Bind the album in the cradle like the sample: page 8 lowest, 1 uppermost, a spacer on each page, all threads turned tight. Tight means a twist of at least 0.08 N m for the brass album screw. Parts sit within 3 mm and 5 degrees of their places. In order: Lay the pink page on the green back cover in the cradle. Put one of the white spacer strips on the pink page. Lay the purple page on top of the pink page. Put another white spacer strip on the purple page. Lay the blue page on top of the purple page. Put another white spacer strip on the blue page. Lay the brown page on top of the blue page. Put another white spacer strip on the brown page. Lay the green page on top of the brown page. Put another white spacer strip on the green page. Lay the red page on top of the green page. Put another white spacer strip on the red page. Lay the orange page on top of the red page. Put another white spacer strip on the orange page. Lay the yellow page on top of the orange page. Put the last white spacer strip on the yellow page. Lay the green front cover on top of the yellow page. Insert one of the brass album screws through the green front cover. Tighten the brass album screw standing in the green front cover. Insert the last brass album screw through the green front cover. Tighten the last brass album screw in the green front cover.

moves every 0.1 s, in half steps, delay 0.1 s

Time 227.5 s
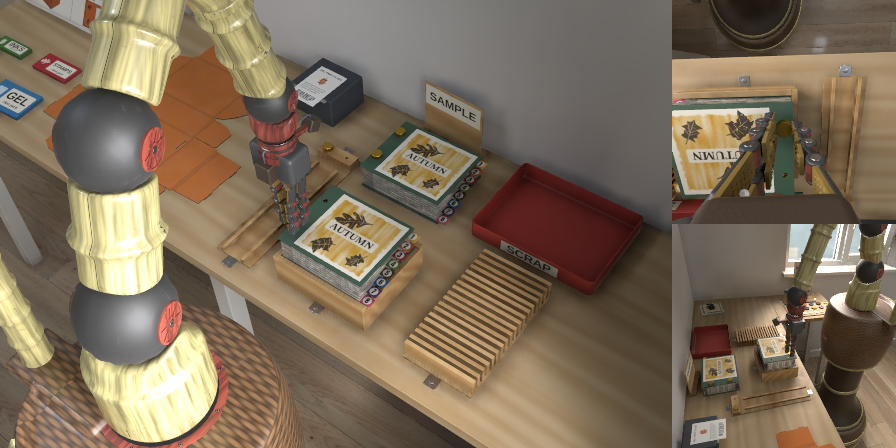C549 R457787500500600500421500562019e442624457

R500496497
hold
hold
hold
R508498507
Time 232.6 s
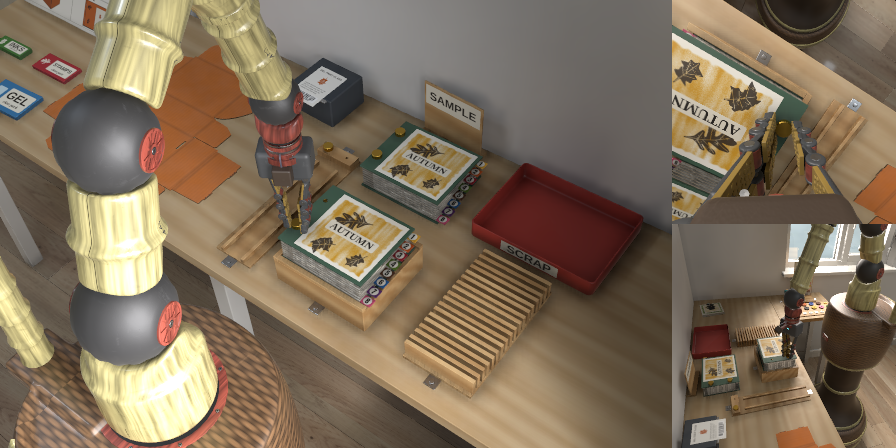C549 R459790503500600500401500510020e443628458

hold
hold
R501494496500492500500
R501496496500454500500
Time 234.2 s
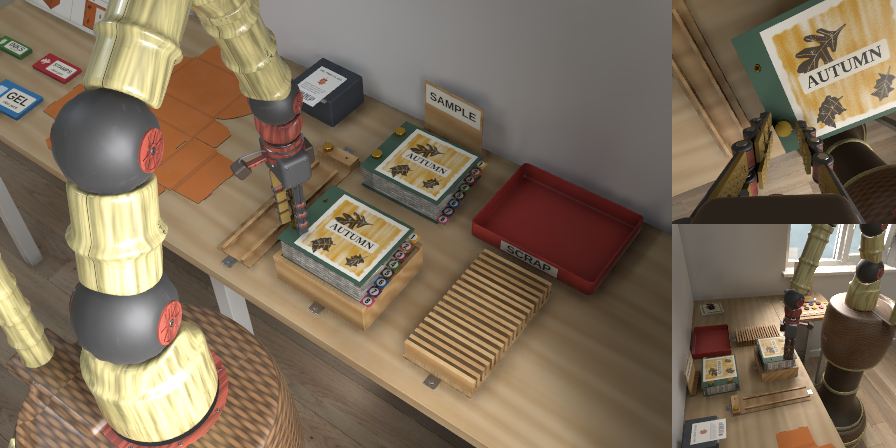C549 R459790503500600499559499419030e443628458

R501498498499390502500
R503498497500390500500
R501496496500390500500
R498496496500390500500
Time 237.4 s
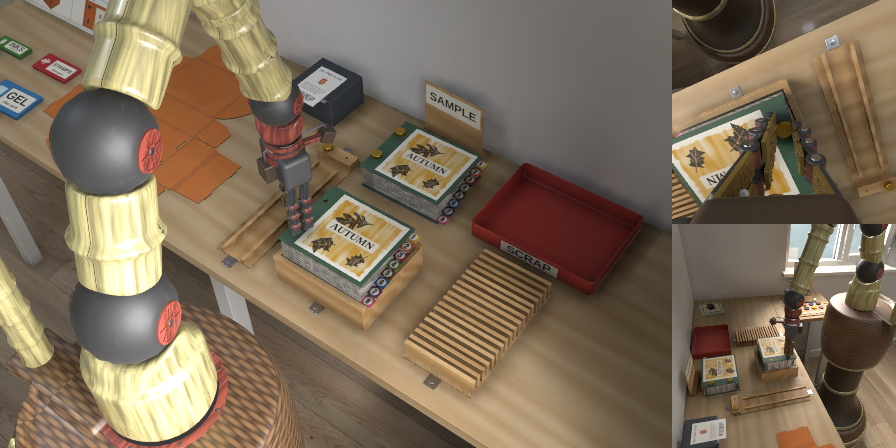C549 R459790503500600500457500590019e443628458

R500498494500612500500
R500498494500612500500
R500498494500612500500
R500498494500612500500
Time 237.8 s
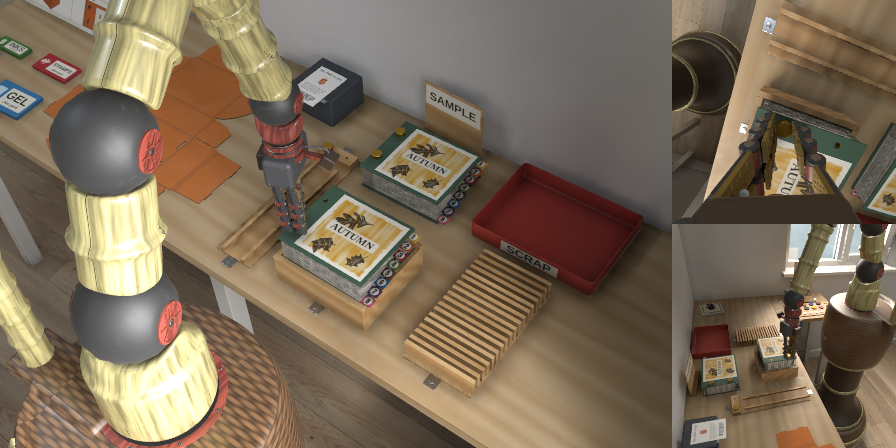C549 R459790503500600499537500593019e443628458

R500496494500610500500
R500496494500610500500
R500496494500612500500
R500496494500612500500
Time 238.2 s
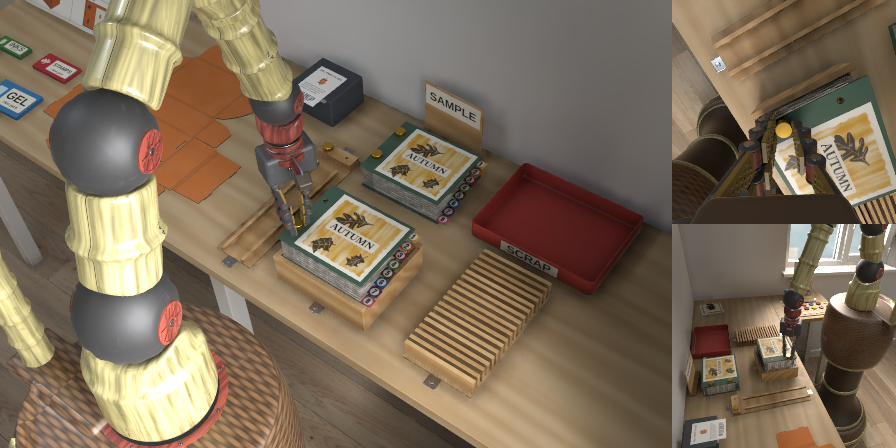C549 R459790503500600499593500535019e443628458

R500496494500612500500
R500496494500612500500
R500496494500612500500
R500496494500610500500
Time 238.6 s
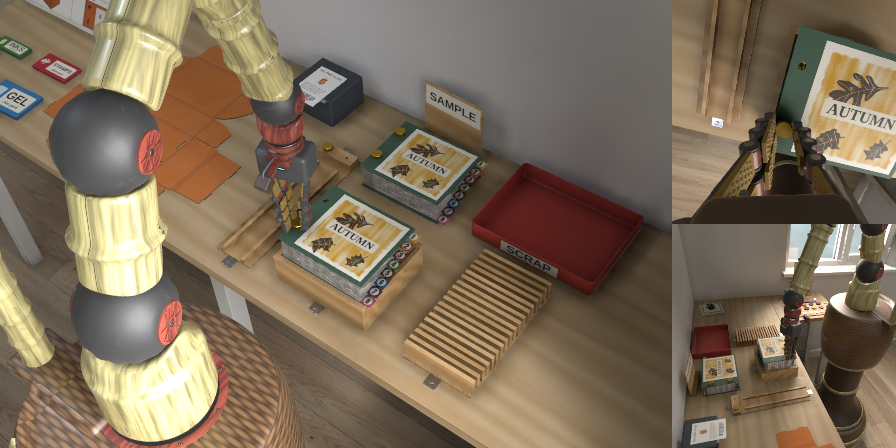C549 R459790503500600499589500455019e443629458

R498496496500610500500
R498496496500612500500
R498496496500612500500
R498496496500612500500
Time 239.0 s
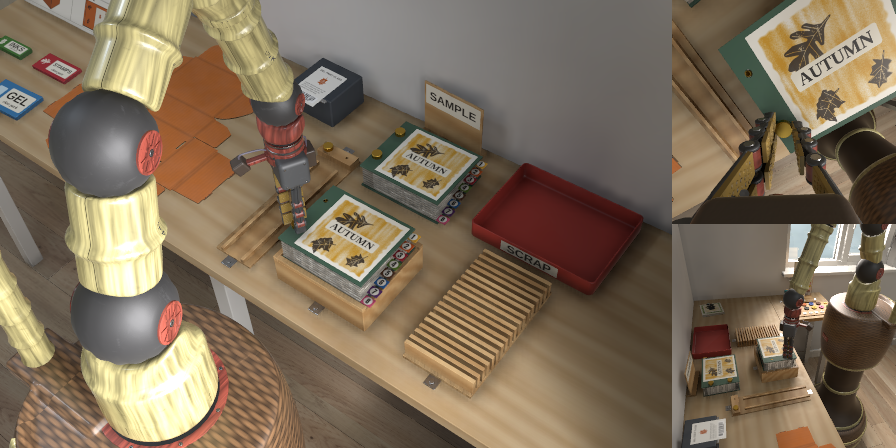C549 R459790503499600500527500404019e443629457

R498496496500612500500
R500496497500612500500
R500496497500610500500
R500496497500610500500
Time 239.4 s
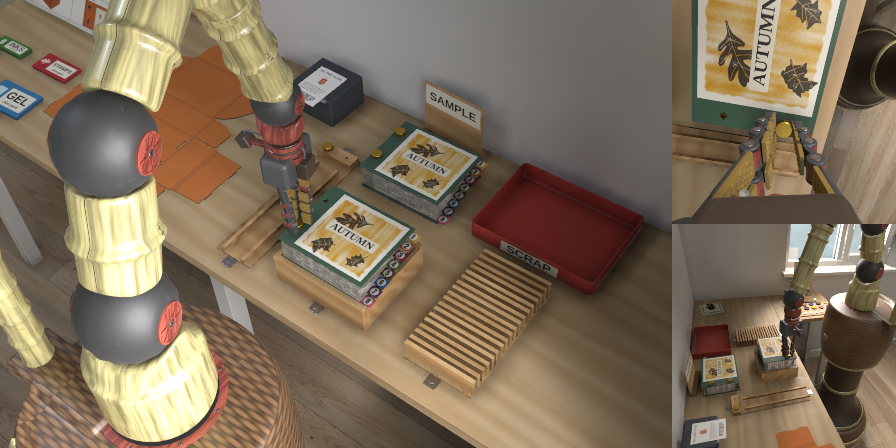C549 R459790503499600500447500415019e443629457

R500496497500610500500
R500496497500610500500
R501496496500610500500
R501496496500586500500
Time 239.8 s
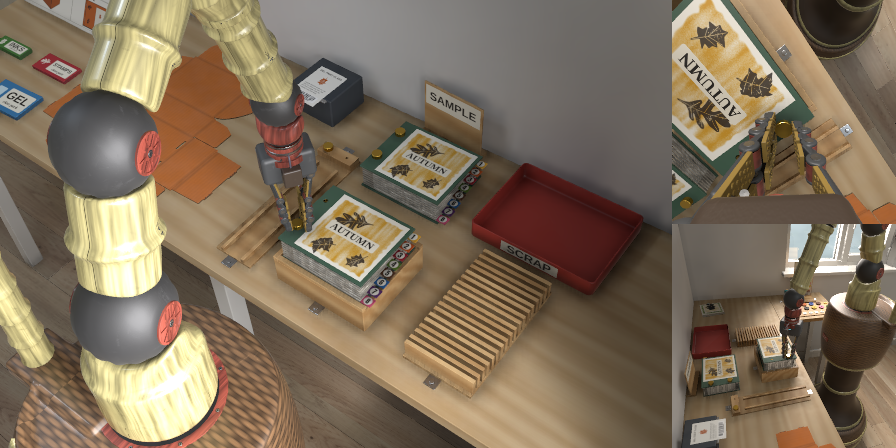C549 R459790503500600500402500482019e443629457

R501496496500542500500
hold
hold
R501496496500500500511
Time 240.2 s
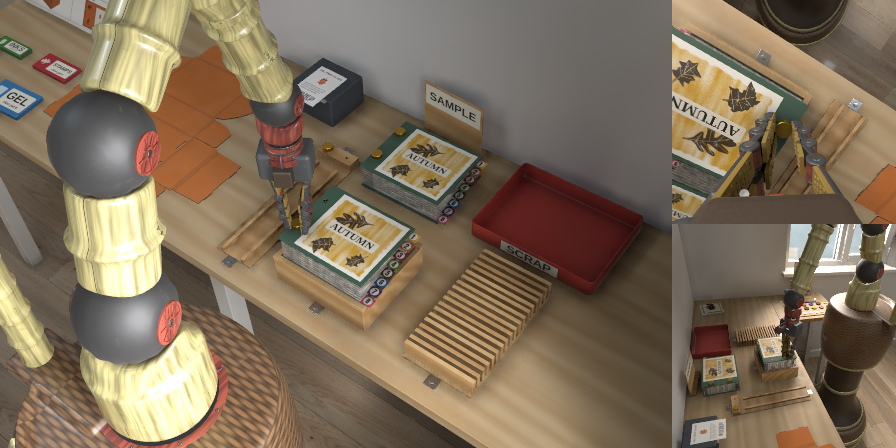C549 R459790503500600500401500511019e443629457

hold
hold
hold
hold
hold
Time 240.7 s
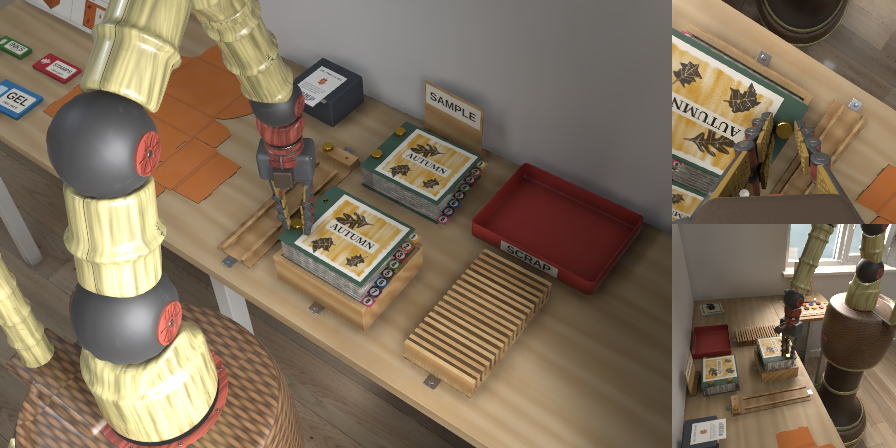C549 R459790503500600500401500511030e443629457

R498498499500492500500
R498498499500454500500
R500496497500412500500
R501496496500394500500
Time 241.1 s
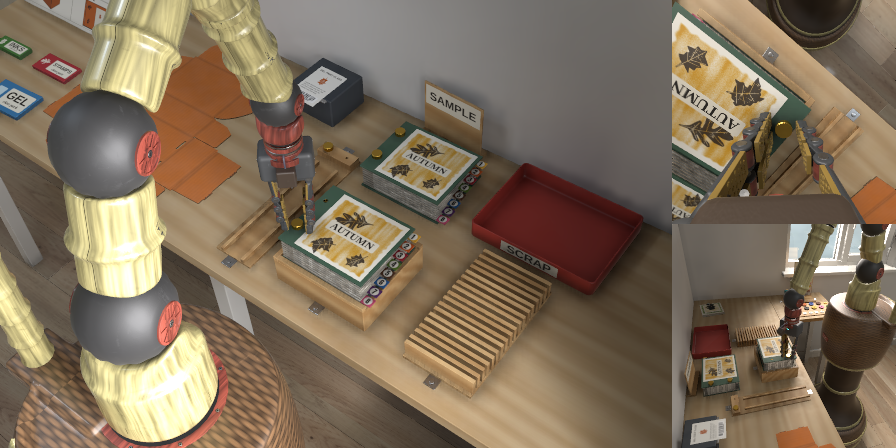C549 R459790503500600500401500487030e443629457

R501496496501390498500
R500496497501390498500
R500496497500390500500
R501498498500390500500
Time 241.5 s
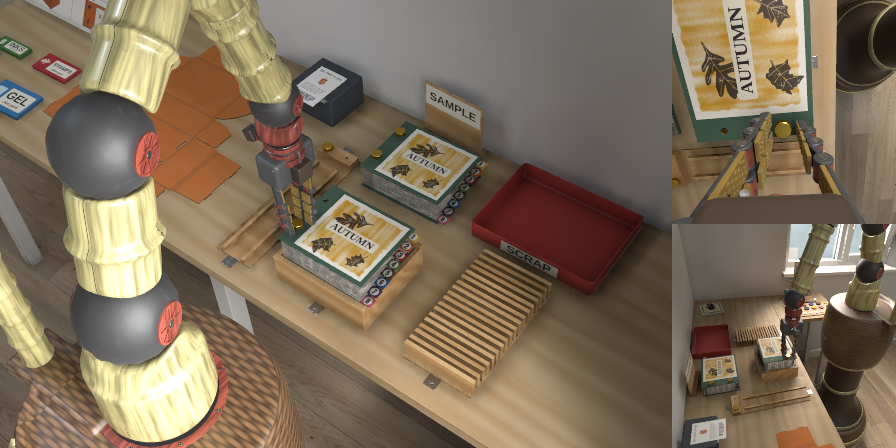C549 R459790503500600500442500418030e443629457

R501498498500390500500
R500496497500390500500
R500496497500390500500
R500496497500390500500
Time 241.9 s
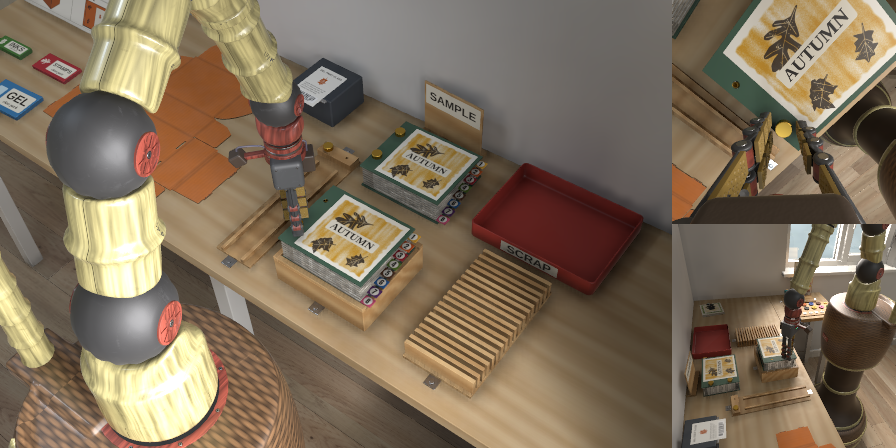C549 R459790503500600500521500402030e443629457

R500496497500390500500
R500496497501392498500
R501498496501392498500
R501498496500390500500
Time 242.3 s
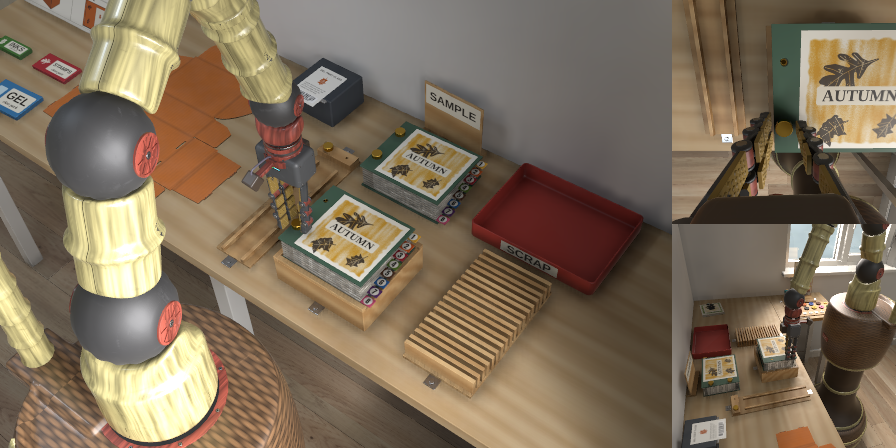C549 R459790503500600501586500449030e443629457

R501496498500390500500
R501496498500390500500
R500496497500390500500
R500496497501390498500
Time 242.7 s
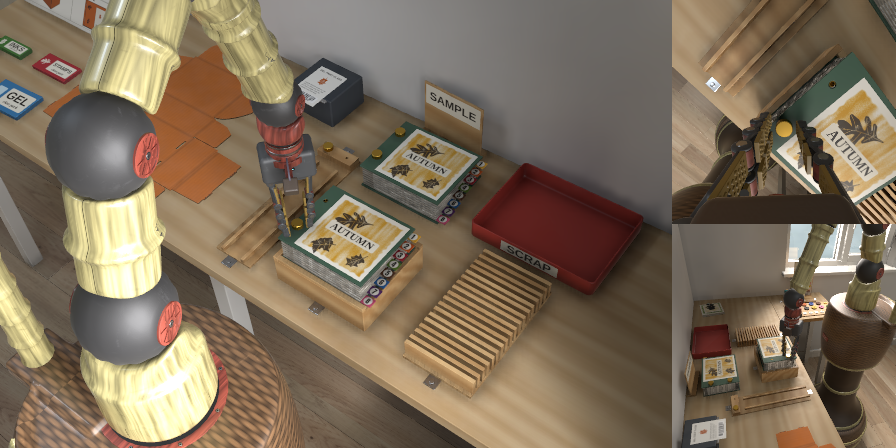C549 R459790503499600500596501529030e443629456

R501496498501390498500
R500498497500390500500
R500498497500390500500
R500498497501390498500
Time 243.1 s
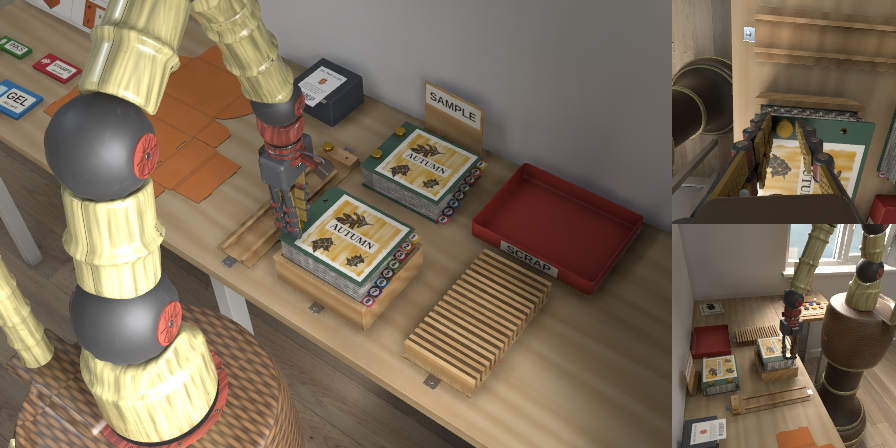C549 R459790503499600500543501590030e443629456

R500496497501390498500
R500496497500390500500
R501496498500390500500
R501498498500390500500
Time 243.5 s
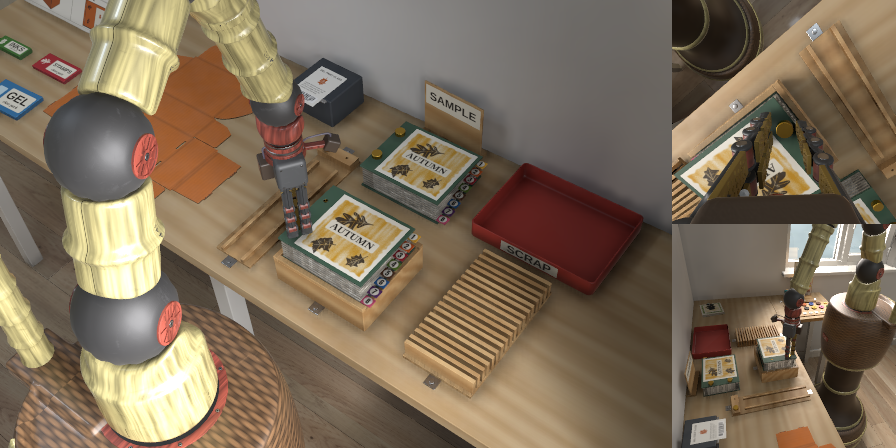C549 R459790503499600500463500593030e443629456

R500498497500398500500
R500496497500438500500
R500496497501478498500
hold
